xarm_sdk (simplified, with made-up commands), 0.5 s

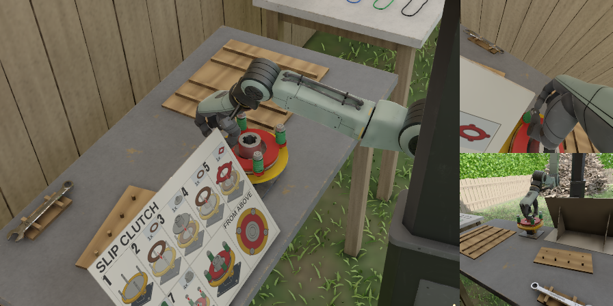R 120 569 143, 0 1 -100, 37 93 0, 4, tips 23 39 128, 26 70 131, 8 54 76, -14 52 67. Base. Camera -866 82 1149, 66 31 -69, 37 -93 -6
arm.set_servo_cartesian([120.4, 569.1, 143.0, 179.8, -0.4, 158.1])
arm.set_gripper_position(29)
arm.move_thumb(23.0, 39.2, 128.2)
arm.move_index(25.7, 70.5, 130.6)
arm.move_middle(8.3, 54.1, 75.6)
arm.move_ring(-14.2, 52.0, 67.1)
base.move(0.0, 0.0, 0.0)

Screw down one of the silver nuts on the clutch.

arm.set_servo_cartesian([119.2, 566.1, 141.8, 180.1, -0.2, 121.3])
arm.set_gripper_position(0)
arm.move_thumb(24.0, 52.1, 121.6)
arm.move_index(26.9, 56.2, 122.7)
arm.move_middle(8.3, 54.2, 75.5)
arm.move_ring(-14.3, 52.1, 67.1)
